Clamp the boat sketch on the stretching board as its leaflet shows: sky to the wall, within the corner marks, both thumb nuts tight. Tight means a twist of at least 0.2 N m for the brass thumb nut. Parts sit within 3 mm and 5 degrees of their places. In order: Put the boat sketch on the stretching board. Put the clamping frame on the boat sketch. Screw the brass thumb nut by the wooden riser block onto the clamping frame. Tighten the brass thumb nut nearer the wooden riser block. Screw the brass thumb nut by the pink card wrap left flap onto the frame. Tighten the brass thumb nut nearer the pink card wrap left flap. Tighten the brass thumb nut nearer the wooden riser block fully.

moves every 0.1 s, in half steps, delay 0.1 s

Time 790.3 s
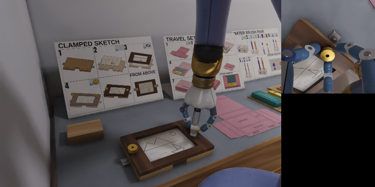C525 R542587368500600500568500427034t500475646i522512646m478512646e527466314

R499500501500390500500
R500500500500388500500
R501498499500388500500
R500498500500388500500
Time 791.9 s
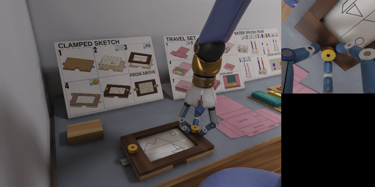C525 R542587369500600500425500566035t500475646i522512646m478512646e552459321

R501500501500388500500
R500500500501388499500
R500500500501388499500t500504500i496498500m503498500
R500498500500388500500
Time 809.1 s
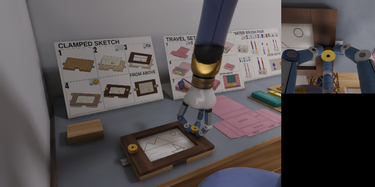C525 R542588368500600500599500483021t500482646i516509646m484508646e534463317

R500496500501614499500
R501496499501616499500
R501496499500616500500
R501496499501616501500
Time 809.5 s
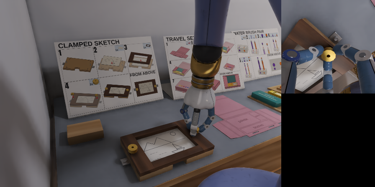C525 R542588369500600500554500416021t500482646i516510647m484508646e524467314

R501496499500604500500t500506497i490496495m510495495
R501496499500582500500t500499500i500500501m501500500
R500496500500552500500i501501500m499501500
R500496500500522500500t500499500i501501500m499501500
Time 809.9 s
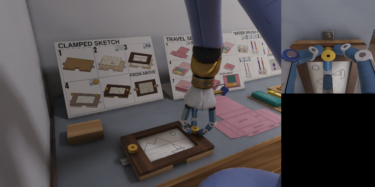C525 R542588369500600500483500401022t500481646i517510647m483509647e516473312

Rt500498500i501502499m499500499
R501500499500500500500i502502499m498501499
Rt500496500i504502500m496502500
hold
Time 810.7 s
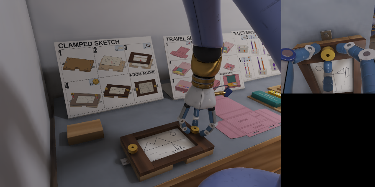C525 R542587368500600500479500402034t500475646i522513647m478512646e516473312

R500500500499392499500
R500500500499390499500
R500498503500390500500
R501498501500392500500
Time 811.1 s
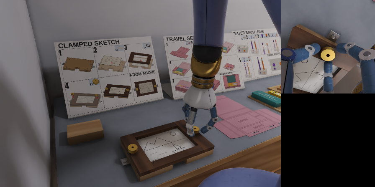C525 R542588368500600499550499414034t500475646i522513647m478512646e524467314

R500500500500392500500
R500500500500392500500
R500500500500392500500
R500498500500392500500
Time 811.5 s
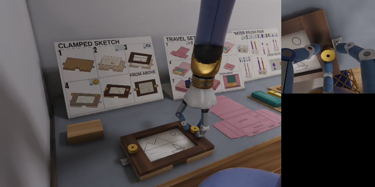C525 R542588369500600500597500475035t500475646i522513647m478512646e533463317

R500498500500390500500
R500500500500392500500
R500500500500392500500
R501500501500392500500
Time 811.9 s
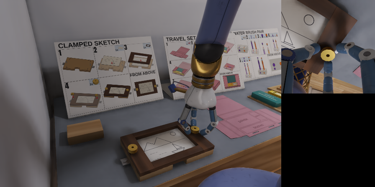C525 R542588369500600500586500551035t500475646i522513647m478512646e540461318

R501500501500390500500
R500500500499390499500t500504500i496497500m504498500
R500500500499392499500
R500500500500392500500t500504500i496497500m504498500e517498505
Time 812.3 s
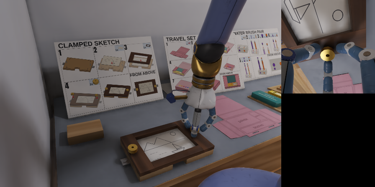C525 R542588369500600500524500597033t500476646i521512647m479512646e546460320

R500500500500392500500t500504500i495497500m504497500
R500498500500414500500t500499500m504497500
R501498501500456500500i499500500m502499500
Rt500507497i492495495m508497496
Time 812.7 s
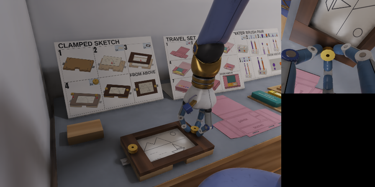C525 R542588369500600500454500589024t500479647i517510647m483509647e550460321

Rt500513495i485491491m514493492
Rt500509497i490493494m509495495
Rt500509497i488492494m511495495
R500500500500522500500t500511496i486490493m513493493
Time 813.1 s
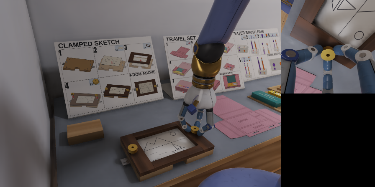C525 R542588369500600500449500586022t500480646i516511646m484508646e550460321

R500500500500562500500t500512495i485490492m515493492
R500498500500594500500t500513494i483490490m515491491
R500498500500604500500i482490490m516490491
R499498499500604500500t500515493i479489488m517489489
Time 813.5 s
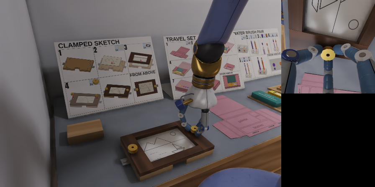C525 R542588369500600500494500600021t500481646i516509646m485509646e548460321

R499498499501604501500t500516492i478488487m519488488
R500498500501606501500
R500498500500606500500i479488487
R499498501500604500500
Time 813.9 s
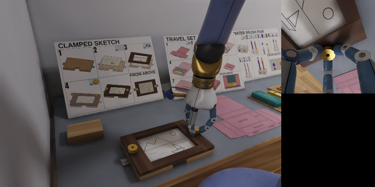C525 R542588369500600500564500577020t500481646i515510646m485508646e543460319

R499498501501604501500
R499498501501604501500e464508488
R499498501500606500500
R499498501500594500500
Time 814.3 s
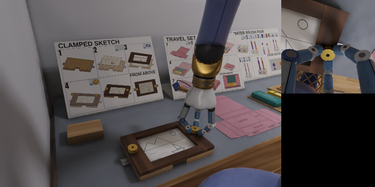C525 R542588368500600500599500512020t500481646i515509646m485509646e537462318

R499498501500578500500
R499498501500564500500i478491487m518486488
R499498501500558500500
R501498501501544499500
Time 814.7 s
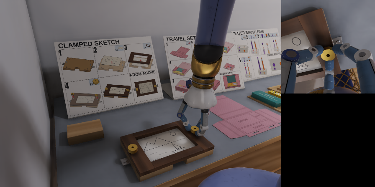C525 R542588368500600499591500459020t500482646i517508646m486511646e531464316

R501498501501524499500i476493487m517483488
hold
hold
R500498500500512500500i475494487m516482488
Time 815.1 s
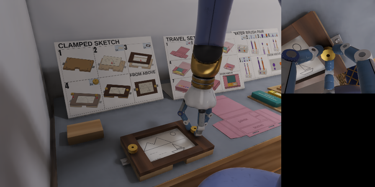C525 R542588368500600500583500445020t500482646i516508646m486511646e529465315

R500498500500524500500
R500498500500530500500
R500498500500528500500
R500498500500518500500i475495486m516481487
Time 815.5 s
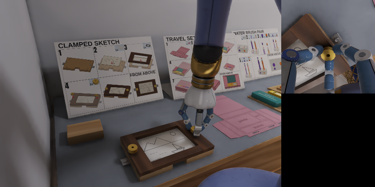C525 R542588368500600500574500432020t500482646i516508646m486511646e527466315

hold
Ri474496486
R500498500500502500500
R500498500500500500500t500512495i482493491m514488492
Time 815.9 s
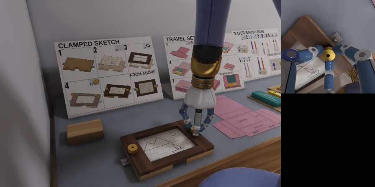C525 R542588368500600500570500429020t500482646i516509646m486511646e527466315

R500498500500482500500t500504498i493499497m504495497
R500498500500464500500t500499500i501500500m499500500
R500498500500458500500t500499500m499500500
R500496500500464500500t500498500i502500500m499501500
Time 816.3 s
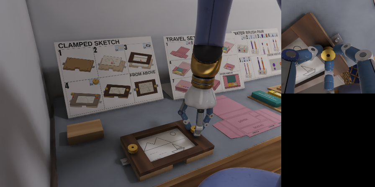C525 R542588368500600500581500441024t500480646i517510647m484511646e528465315

R500492500500478500500t500498500m499501500
R499486499500490500500t500494500i506503500m495503500
R496472496500494500500t500493500i507504499m492504499
R486462492500486500500i505504500m493502500
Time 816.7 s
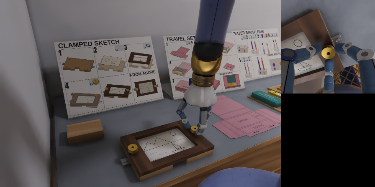C525 R542586368500600500589500454032t500476646i521512647m481513647e531464314

R467468486500454500500
R451484479500418500500
R445494476499400499500
R450498478499398499500t500499501
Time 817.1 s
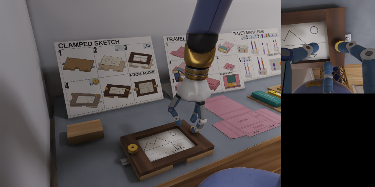C525 R534580365500600500600500493041t500472646i525514647m475514646e536460308

R454500479500398500500
R457500479500398500500
R458500480500398500500
R458498483499398501500
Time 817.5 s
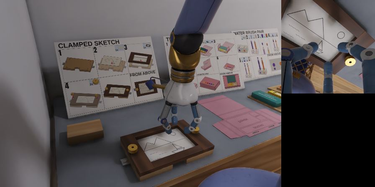C525 R525580360501600501578499562042t500471647i525515647m475514646e539458307

R461498483497398500500
R461500483499398499500
R460500482500400500500
R460500482499398501500
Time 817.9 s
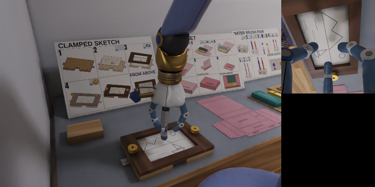C525 R516580357501600500516500599042t500471647i525515647m475514646e540458307

R460500482499398501500
R458500480500398500500
R455498480500398500500e491502497
R454500479500398500500
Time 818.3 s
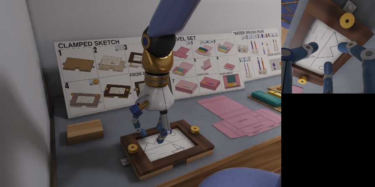C525 R508580353500600500445500584042t500471647i525515647m475514646e540458308

R450502478500400500500
R450504478500408500500
R457508479500432500500
R466512484499458501500
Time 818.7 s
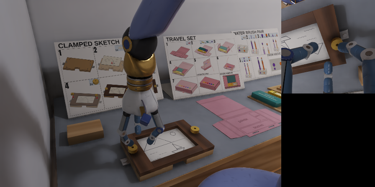C525 R498581348500600500405500530042t500471647i525515647m475514646e538459309

R481510491499480501500
hold
hold
hold
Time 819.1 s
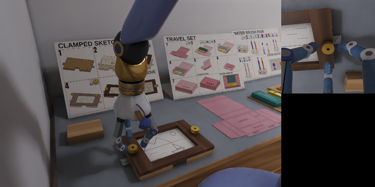C525 R494582347500600500401500517042t500471647i525515647m475514646e535460310

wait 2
R500512500
R500524500
R500528500
R500520500t500504500i497498500m502499500
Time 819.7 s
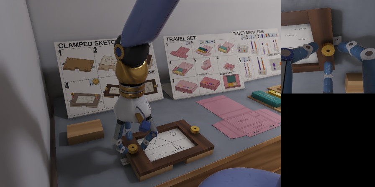C525 R494585347500600500402500517042t500471647i525515647m475514646e534461311

R503510500t500506500i495497500m504498500
Rt500506500
R500500500t500506500i495497500m504497500
Rt500506500i495497500m504497500
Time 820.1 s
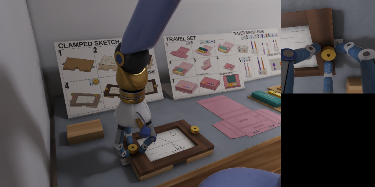C525 R495588347500600500401500517033t500476647i521512647m478513647e532462312

R500500500t500506500i495497500m504497500
Rt500501499i498498499m504498500
Rt500500499i500499499m504498500
Rt500503499i498498499m501500500
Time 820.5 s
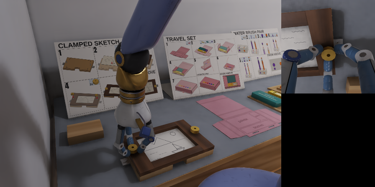C525 R494587347500600500401500517025t500480647i518511647m483510647e532462312

Rt500510497i490494496m507496496
Rt500515494i483490491m514492492
Ri482490491m515492492
Rt500514494i483489491
Ri484489491
R500500500500506500500
R500500500500540500500
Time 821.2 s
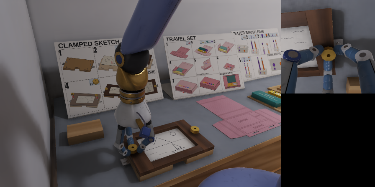C525 R495588347500600500402500518021t500482647i516510647m484509646e532462312

R500498500500576500500
R499498501500594500500i482490491m514490492
R499500501500598500500t500514493i481491490
R500498500500598500500t500516492i479491489m515488491
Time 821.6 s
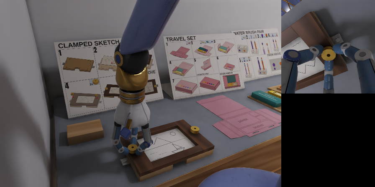C525 R495588347500600500424500565021t500482647i518508647m486510646e531462310

R500498500501600501500t500518491i477490487m517487489
R500498500501600501500t500519490i476489486m518487488e482504475
R499498501500598500500m518487488
R499498501500598500500
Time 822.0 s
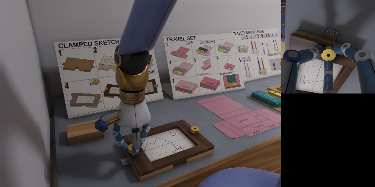C525 R495588346500600500485500599020t500482647i517509647m485510646e527463305

R499498501501598501500
R499498501501598501500
R500498503500596500500
R500498503500584500500t500518491i477490487m518485488
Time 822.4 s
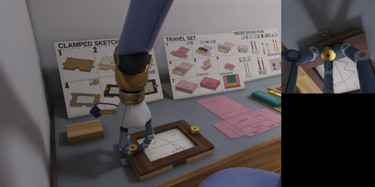C525 R494588346500600500553500585020t500482647i517508647m485510646e524464301

R500498503501568501500
R501498501501560501500i476492487m517484488
R501498501500554500500
R500498503500534500500e488508486
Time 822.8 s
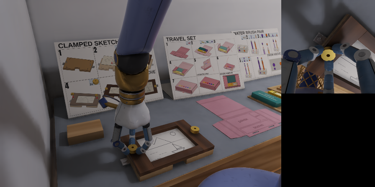C525 R494588346500600500587500549020t500482647i517507646m486510646e521466298

hold
Ri476494487m516482488
R501498501
R501498501500504500500
R501498501500516500500t501518491i475495487m516481487
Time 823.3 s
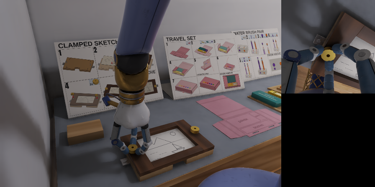C525 R494588346500600500591500541020t500482647i517507646m486511646e519467296

R501498501500528500500
R501498501500534500500
R501498501500532500500t501518491i475495487m515480487
R501498501500522500500
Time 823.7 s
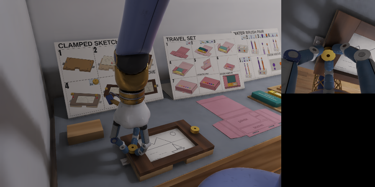C525 R494588346500600500597500525020t500482647i517507646m485511646e519467295

hold
Rt501518491i474496487m515479487
hold
R501498501501498499500t501514493i482494491m514487491
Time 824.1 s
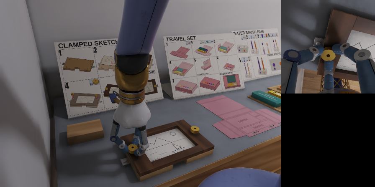C525 R494588346499600500599501516020t500482647i517507646m485510646e518468294

R501498501501482499500t500505498i493499497m504495497
R501498501500464500500t500499500i501500500m500501500
R501498501500458500500t500499500m499501500
R500496500500462500500t500499500i502500500
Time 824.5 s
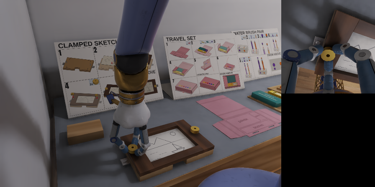C525 R494588346500600500596500529023t500481647i517508647m483510646e519467295

R500494500500476500500t500499500i502501500m499502500
R500488500t500495499i505503499m496503499
R500470500t500490499i507505500m492504500
R501450499t500493499m494503500
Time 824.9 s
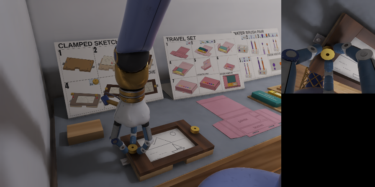C525 R494586347500600500589500546029t500478647i520509647m481512646e521466296

R505428491i503503500m496501500
R507416484m499500500
R509416476i500501500
R513424471
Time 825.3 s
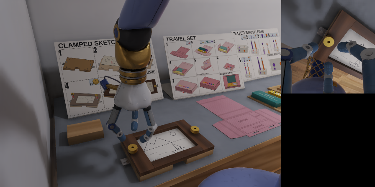C525 R495573345499600500589501546042t500471646i525514646m475515646e531460292

R515440470
R513454474
R507474484
hold
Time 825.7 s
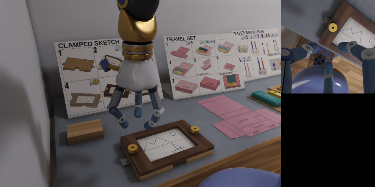C525 R498560339499600500589501546042t500471646i525514647m475515646e548454291

hold
hold
hold
hold
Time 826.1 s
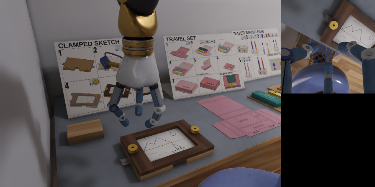C525 R498559339500600500589500546042t500471646i525514647m475515646e549454292

hold
hold
hold
hold
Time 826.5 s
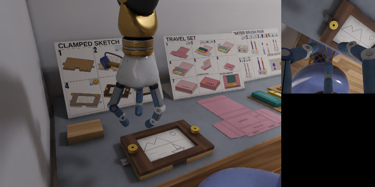C525 R498559339500600500589500546042t500471646i525514647m475515646e549454292

hold
hold
hold
hold
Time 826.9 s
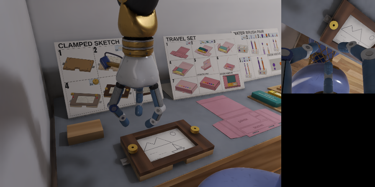C525 R498559339500600500589500546042t500471646i525514647m475515646e549454292

done
